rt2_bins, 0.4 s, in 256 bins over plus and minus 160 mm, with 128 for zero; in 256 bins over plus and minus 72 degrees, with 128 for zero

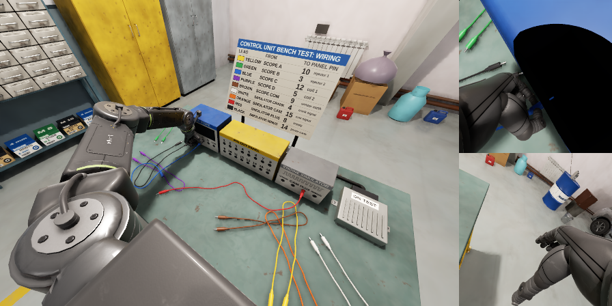R 380 -486 187, 2 5 -100, 87 -50 0, 81, tips 13 -10 103, 18 89 104, 3 90 105, -11 90 102, -24 88 86. L 535 522 33, 25 -55 -79, -1 -82 57, 1, tips 15 -29 90, 16 -47 92, 6 -38 53, -8 -36 47, -18 -35 43. Base. Head 35 46. Camera 117 47 605, 57 40 -72, 57 -82 0

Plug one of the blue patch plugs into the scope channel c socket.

0 128 128 128 128 128 128 0 128 128 128 128 128 128 128 128 128 128 128 128 128 128 128 132 127 129 128 128 128 255 128 128 128 128 128 128 128 128 128 128 128 128 128 128 128 128 128 128 128 128
